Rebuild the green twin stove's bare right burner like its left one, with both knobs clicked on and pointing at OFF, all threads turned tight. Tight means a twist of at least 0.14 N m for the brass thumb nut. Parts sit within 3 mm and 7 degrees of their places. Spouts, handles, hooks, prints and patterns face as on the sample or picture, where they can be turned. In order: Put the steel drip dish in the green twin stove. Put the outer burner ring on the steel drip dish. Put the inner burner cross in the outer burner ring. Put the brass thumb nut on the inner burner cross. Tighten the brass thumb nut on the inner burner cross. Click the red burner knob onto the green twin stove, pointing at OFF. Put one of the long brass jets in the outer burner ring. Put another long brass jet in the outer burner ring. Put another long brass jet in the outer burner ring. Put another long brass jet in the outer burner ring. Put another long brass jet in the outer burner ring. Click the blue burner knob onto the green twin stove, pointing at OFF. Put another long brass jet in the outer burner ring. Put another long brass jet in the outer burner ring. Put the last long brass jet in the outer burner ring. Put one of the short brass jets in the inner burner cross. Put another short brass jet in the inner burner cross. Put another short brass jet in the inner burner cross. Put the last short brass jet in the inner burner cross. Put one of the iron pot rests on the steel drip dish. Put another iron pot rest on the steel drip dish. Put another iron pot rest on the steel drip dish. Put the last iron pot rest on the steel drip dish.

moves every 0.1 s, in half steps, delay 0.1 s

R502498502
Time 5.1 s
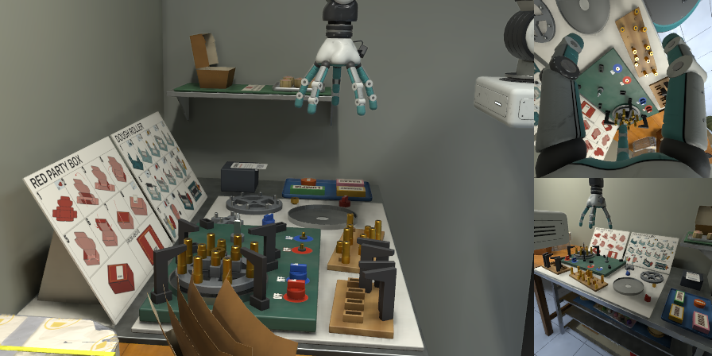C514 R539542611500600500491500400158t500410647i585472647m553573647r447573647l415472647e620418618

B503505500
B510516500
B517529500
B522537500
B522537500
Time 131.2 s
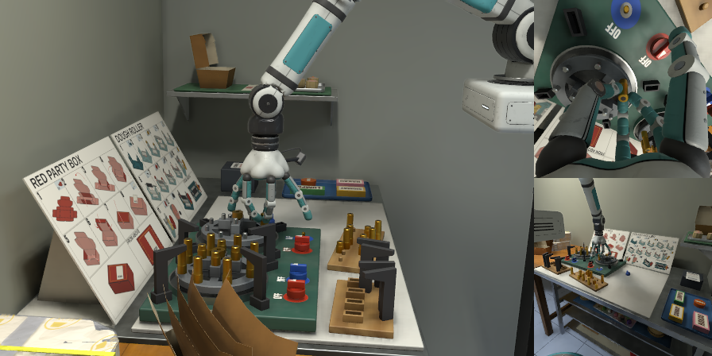C514 R499601587500600500467500406014t500485647i593470644m509512646r491512647l411471645e563459595

Rt500499499
Rt500497500m502502500r498502500
Rt500498500r499502500
Ri505498496r499502500l493498497
R503486504t500499500i511496493l485495491
R505464503i512496492r499501500l484495491
R519450505500508500500t500498500i512496491m501501500r499502500l486495490
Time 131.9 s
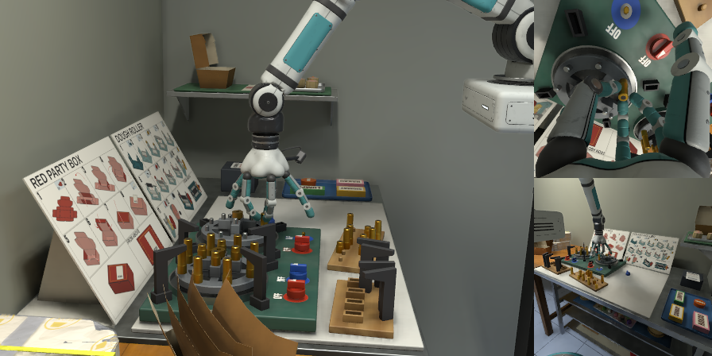C514 R499599587500600500467500406020t500482646i600468640m511515646r489514646l402468640e564458595

R548450511500524500500i509497492l490497492
R576466518500538500500i508497493
R595494521500546500500t500499501l496499497
R603518524500550500500
R605528524500552498500l496499496
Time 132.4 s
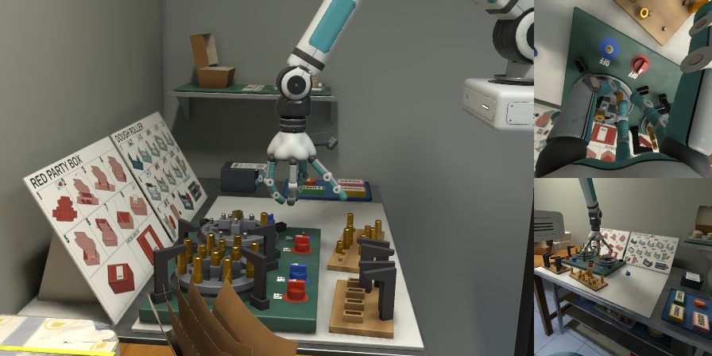C514 R516592591500600500441500420023t500480646i612463630m512516646r489516646l391465633e572445597

R605526524500552498500l496499496
R605526524500552500500l497499497
R597528523500548500500
R576530518500538500500
R551530512500526500500
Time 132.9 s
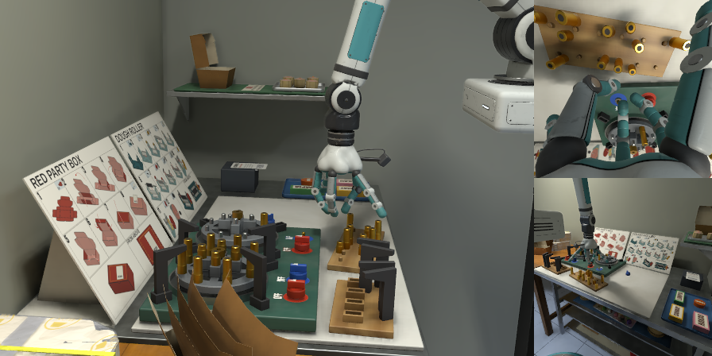C514 R542600596500600500411500455024t500480647i613463629m512516646r489516646l387464629e576440599

R525528506
R509522503
R500514502
R500508502
hold
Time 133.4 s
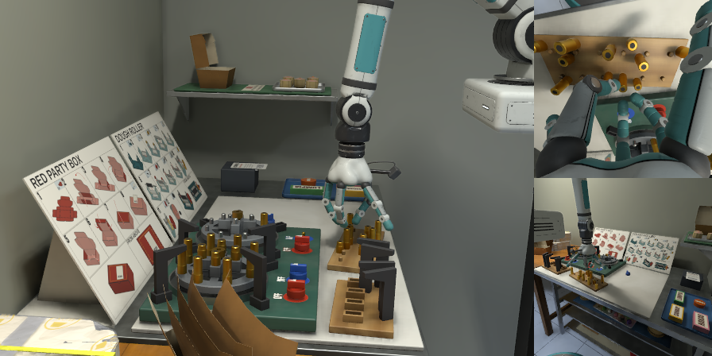C514 R547606597500600500407500462024t500480647i613463629m512516646r489516646l387464629e573444600

hold
hold
R502508502
R501518504500500498500
R501520504
R500518502t500503500m499499501r500499501
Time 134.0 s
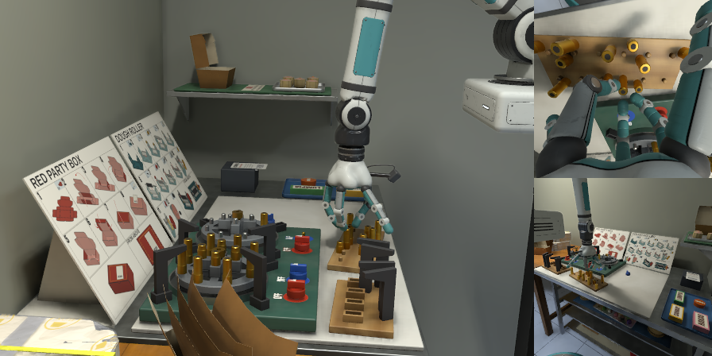C514 R547608598500600500407500462024t500480647i613463629m512516646r489516646l387464629e571447600

R502512500t500506500m497497501r502497501
R502508502m497496500
R502502502t500506500m496495500r503495500
Rt500506499m496495499r504495499
Rt500501499m499499499r504495499
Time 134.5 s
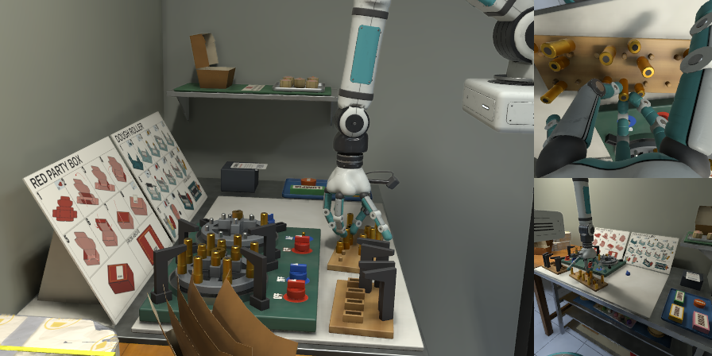C514 R547612598501600500408501462015t500485647i613463629m509513647r490513647l387464629e569449600

Rt500503498m498497498r502498499
Rt500507496i498501502m496494496r503496497l502501502
Rt500511494i494502505m494492495r504494495l506502505
R502496502t500509495m495493496r504495496
R500478502t500508496i494502505l506502505
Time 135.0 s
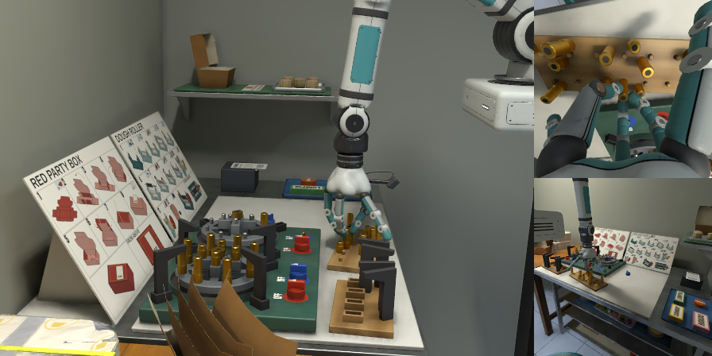C514 R547612598501600500408501462012t500487647i611464631m508512647r492511647l389464631e569449599

R492456503i494502505m496493496l506502505
R466446503i494502505l506502505
R438446506i494502504l506502504
R416456505t500509495i494502504r504494496l506502504
R406466507t500510495i494502504m495492495r505493496l507502504
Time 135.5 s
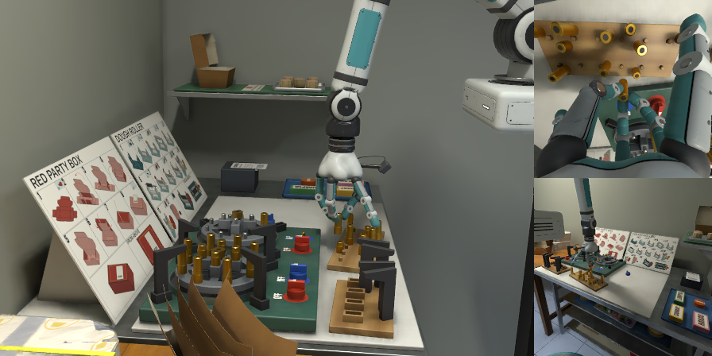C514 R540602598500600500408500462012t500487647i602467638m508512647r492511647l398467638e574443601

R402470508t500511494i493502504m494491494r505493495l507502504
R402470508500500502500i494502504l507502504
R404470507m495491495l507502503
R406472507i496501502
R424486506i499501500
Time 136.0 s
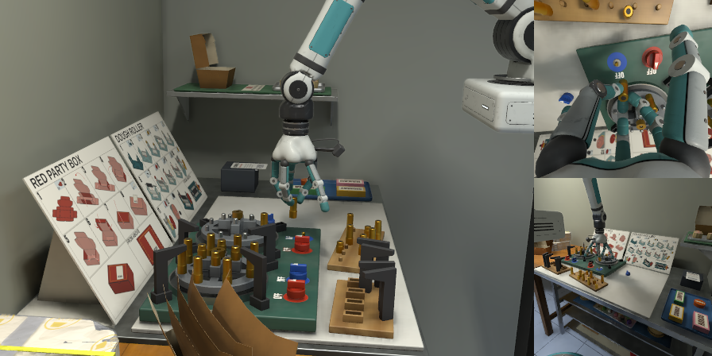C514 R513593600500600500408500462011t500487647i593470644m508512647r492511646l408470644e571446602

R446500505
R474512502i499501500r505493496
R494514503
R502512502
R502510502
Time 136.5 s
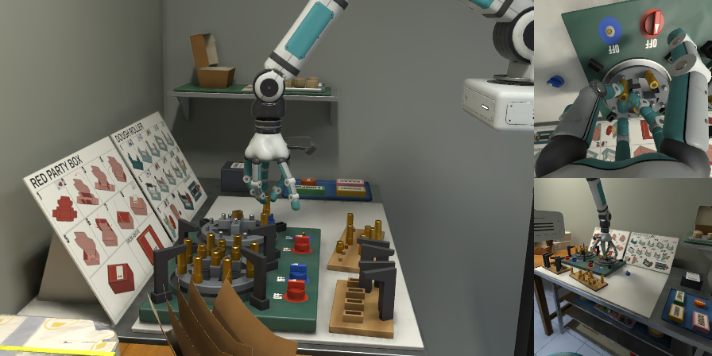C514 R500594600500600500408500462011t500487647i591471644m508512647r492511646l411471645e566453602

hold
hold
hold
hold
R502500502
R504506501
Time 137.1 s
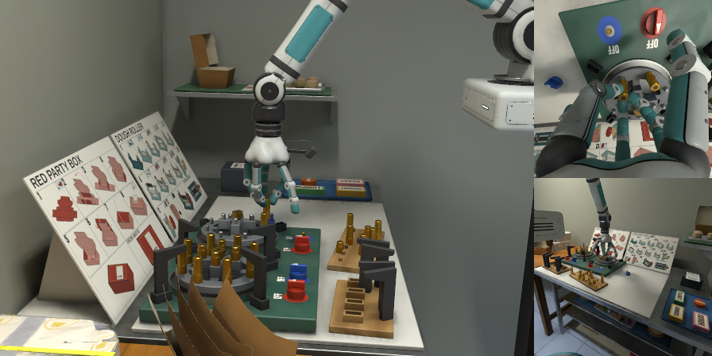C514 R500596600500600500408500462011t500487647i590471645m508512647r492511647l411471645e566454602

R504510501
R504510501
R502508502
R502508502
R502510502
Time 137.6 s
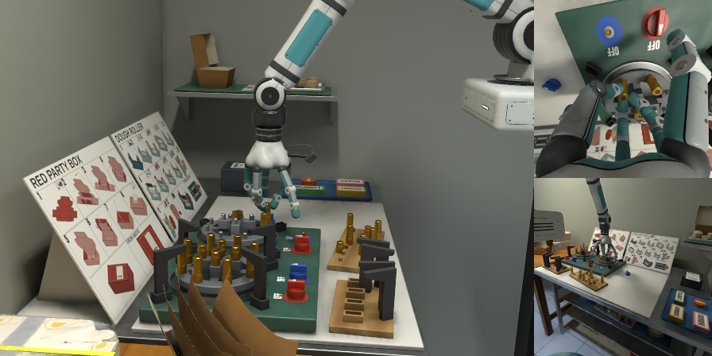C514 R501598600500600500408500462011t500487647i590471645m508512647r492511647l411471645e565455602

R502510502t500508496i499500500m496493496r504495497
R502506502t500502499i499500500m499498499r501499499
Rt500499500i501500500m500501500r500501500
R502498502i501500500m501501500
Rt500499500r499501500
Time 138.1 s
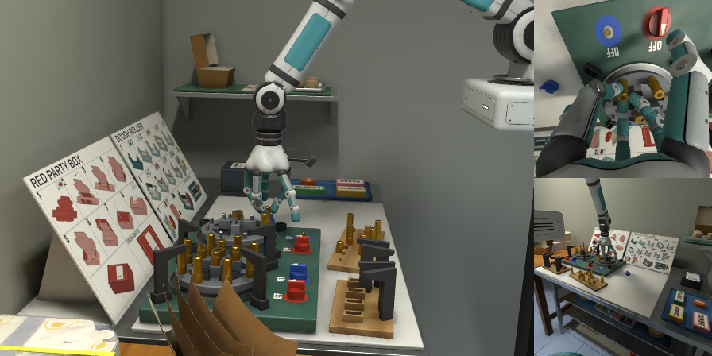C514 R501600600500600500408500462014t500486647i590471644m509513647r491512647l411471645e564457602

Rm501501500
Rt500496500i503499499m502502500r498503500l497499499
Rt500495500m503503500r498503500
Ri507498496m502502500l493498496
R502496502t500498500i511496493r499501500l488496493
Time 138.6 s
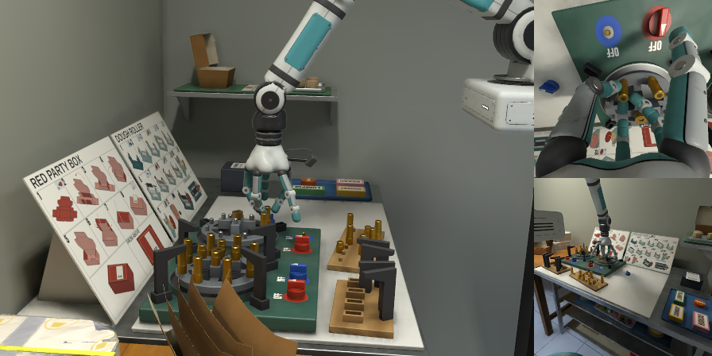C514 R501600600500600500408500462021t500482647i593470644m511515647r489515647l408470644e564457602

R502478502i512496492l487496492
R507456503i512496491l489496492
R531450505i510496492r500501500l490497493
R562458508500498500500i508497494l492497494
R586482508500496500500l494498495
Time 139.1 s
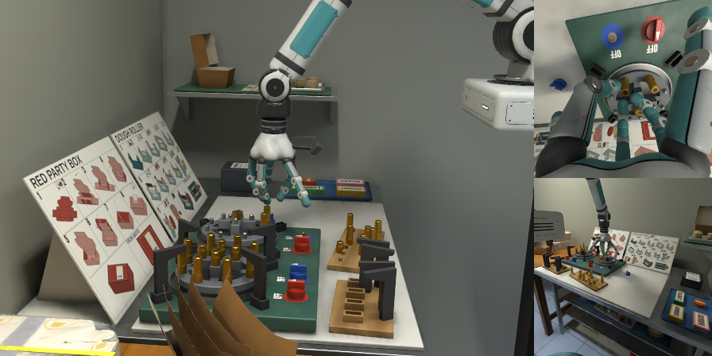C514 R505593601500600500408500462023t500481647i610464632m512516647r489516647l391465633e568451603

R601508510500496500500
R607522511500496498500i501500499
R607524511500496498500l497499497
R605524512500496500500
R605526512500496500500i502499498
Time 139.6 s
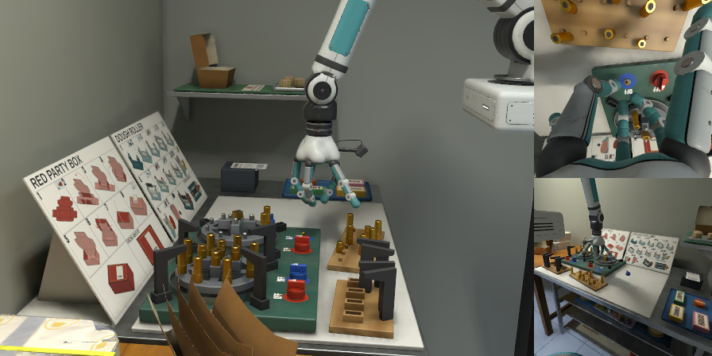C514 R532596603500600500409500458023t500481647i611464631m512516647r489516647l389464631e575441604

R589528510500496500500
R568532507
R541530506
R517524503
R504516501
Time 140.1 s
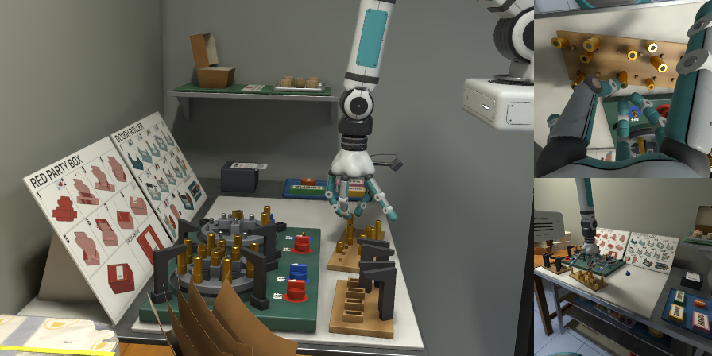C514 R549604605500600500410500456023t500481647i613463629m512516647r489516647l388464630e575442605

R500512502
R500506502
hold
hold
R502508502
R502518502
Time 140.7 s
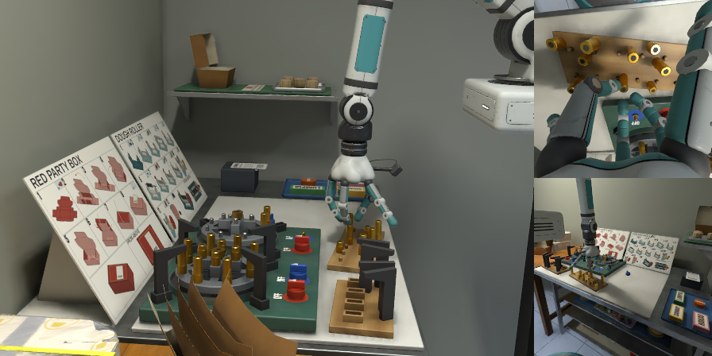C514 R549606605500600500410500456023t500481647i613463629m512516647r489516647l388464630e573444605

R500522500
R500520500t500503500m498498500r501498500l499500499
R500514502t500506500m496495500r503495500
R502506502t500506499m496495499
Rt500506499m496494499r503495499
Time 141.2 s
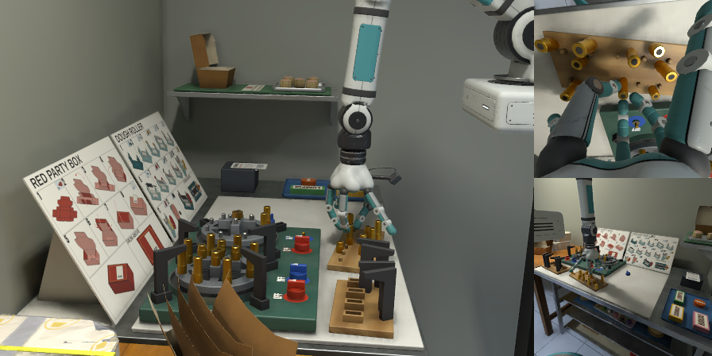C514 R549611605500600500410500456019t500483647i613463629m510514648r489515647l389464631e569449605

R502500502t500501499m499498499r504495499
hold
Rt500505497i499500500m497496497r502498498l499499499
Rt500509496i497501503m495494496r503496497l501500501
Ri493502506m495494496l505501504
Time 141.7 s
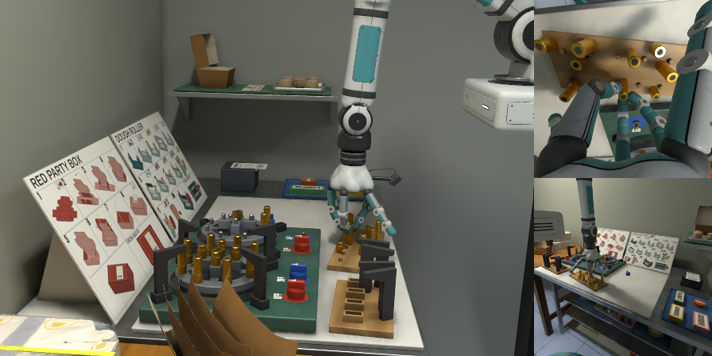C514 R549612605500600500410500456012t500485647i613463629m509512647r492510647l389464631e569449605

R502494502i493503506l508503506
R500476502i493503506m496493496r503495497
R492458503i494502505l506502505
R464448506i494502504l506502504
R436450508t500508496i497501502m495493496l506502504
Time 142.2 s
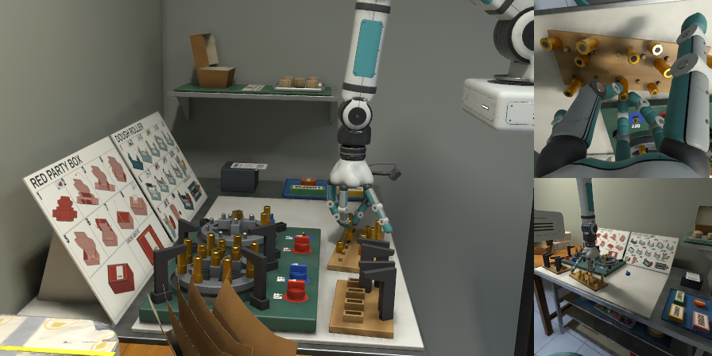C514 R548607605500600500410500456012t500486647i603467638m508512647r492511647l397467637e572445605

R412458510t500509495i498500501m495492495r504494496
R403468512t500510494i497501502m494491495l505502503
R401474512r505493495l505502503
R401474512t500510494i497501502l505502503
R403472512l504501502
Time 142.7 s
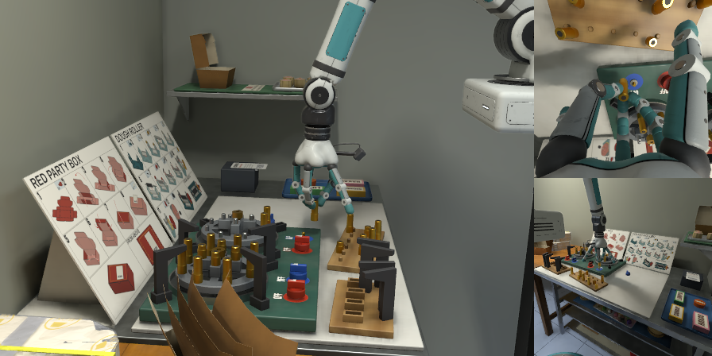C514 R526597607500600500410500456011t500487647i597468641m508512647r492511646l405469643e573444606

R401472512
R401474514
R407476513l502500501
R427492510
R450510506
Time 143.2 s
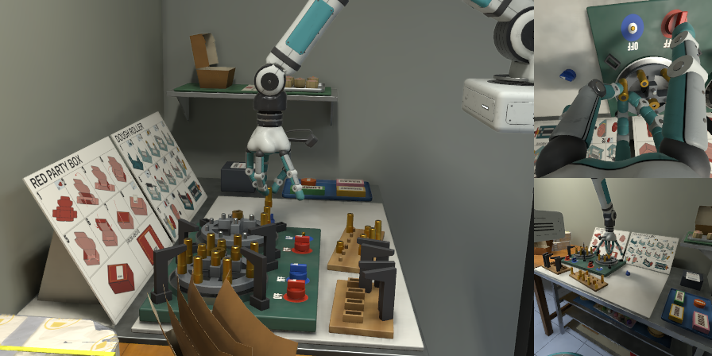C514 R499591610500600500410500456011t500487646i596469642m508512647r492510646l409470644e567452608

R476520504
R494518503t500509495m495492495r504495496
R502514502t500507496m496493496r503496497
R504508501
R502504502
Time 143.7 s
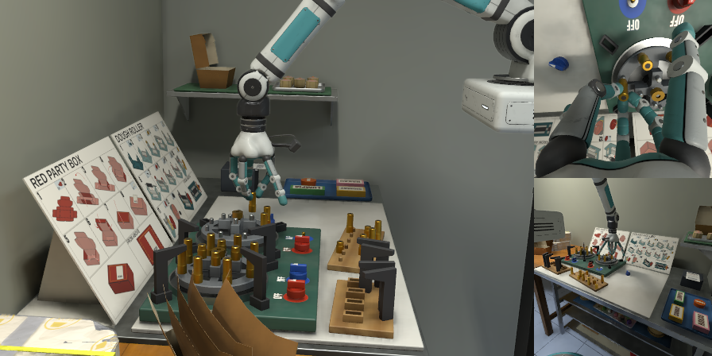C514 R492595611500600500410500456011t500486647i596469642m508512647r492511646l410470645e563459608

hold
hold
hold
R502500502
R502504500
R502508500
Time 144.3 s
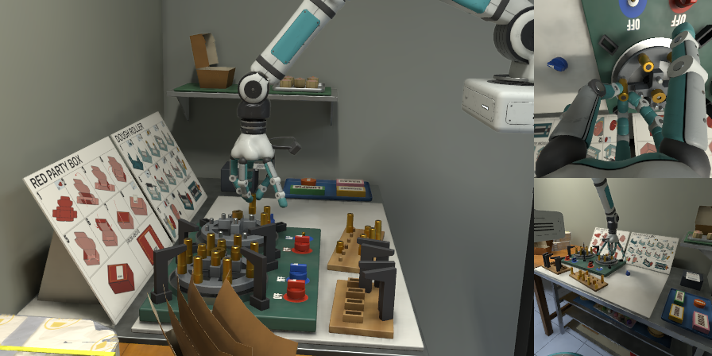C514 R492596611500600500410500456011t500486647i596469642m508511647r492511646l410470645e563459608

R504510499
R504510501
R502508502
R502508502
R502508502t500504498m498496498r502498499
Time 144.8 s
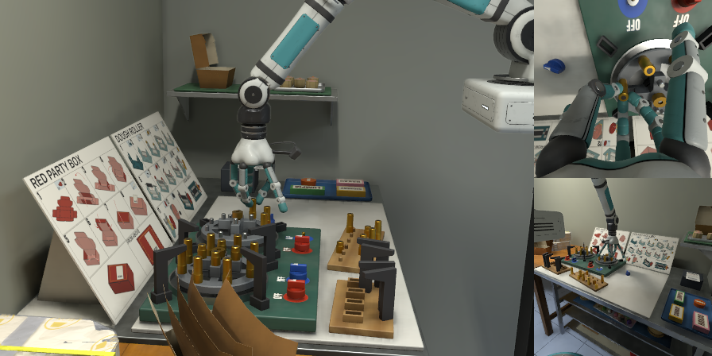C514 R492599611500600500410500456011t500486647i596469642m508511647r492511646l410470645e562461608

R502504502t500499500m500499500r500499500
Rm500501500r500501500
Rm501501500r499501500
Rt500500499
Rt500499500m501501500r499501500
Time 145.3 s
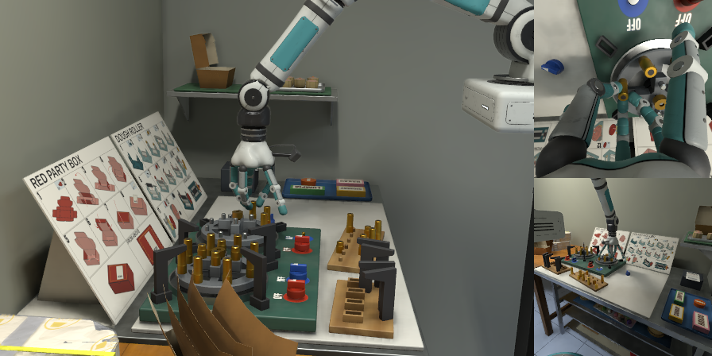C514 R492600611500600500410500456014t500485647i596469642m509513648r491512647l410470645e561462608

Rt500496500m502503500r498503500
hold
Rt500498500i506498496l491497495
R502486502i509497493m501501499l487496492
R502464502i512496491l484495489
